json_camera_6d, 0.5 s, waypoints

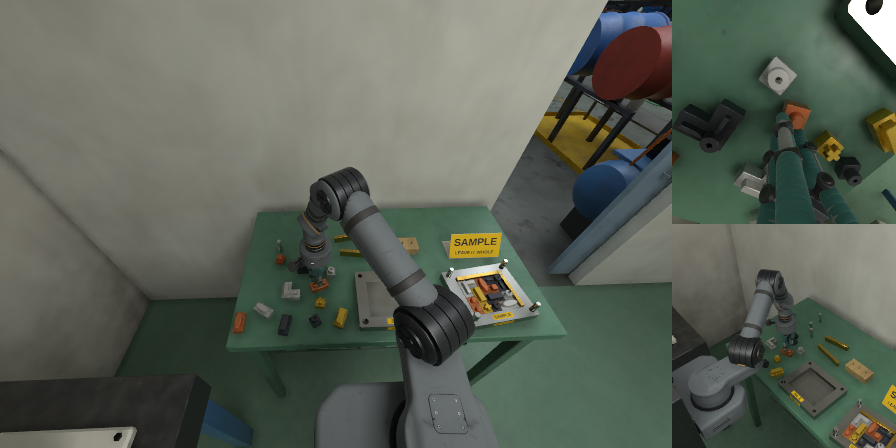R -64 202 973, 0 70 72, 99 11 -11, 16. Base. Camera 1696, 0 -70 -72
{"arm": {"position": [-0.064, 0.202, 0.973], "rotation": [0.154, -0.707, 0.690, 0.988, 0.110, -0.107], "gripper": 0.016}, "base": [0.000, 0.000, 0.000]}

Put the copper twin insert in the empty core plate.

{"arm": {"position": [-0.064, 0.196, 0.968], "rotation": [0.164, -0.704, 0.691, 0.986, 0.116, -0.116], "gripper": 0.007}, "base": [0.000, 0.000, 0.000]}
